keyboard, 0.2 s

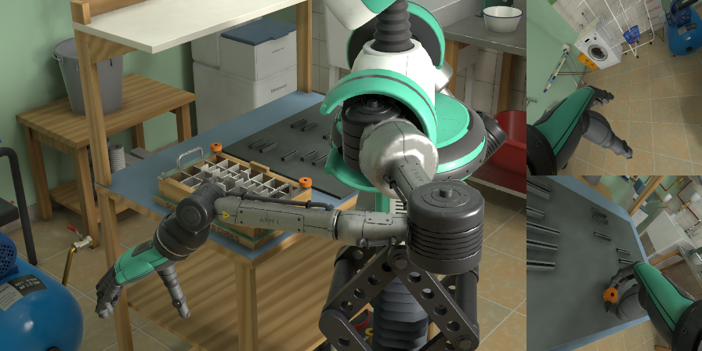R 293 998 2043, 0 100 0, -26 0 97, 24, tips 15 26 124, 24 65 125, 7 65 125, -10 40 62, -21 39 56. L -201 764 1031, 0 100 0, 98 0 -22, 96, tips 15 12 123, 21 -106 124, 4 -106 125, -13 -107 122, -28 -104 102. Base. Camera 1833, -1 47 88, 100 3 0

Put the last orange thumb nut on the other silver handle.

R> r15 x15 thumb 0 1 -1 index 0 -2 0 middle -1 -2 -1 ring 0 0 -2 little 0 1 -1
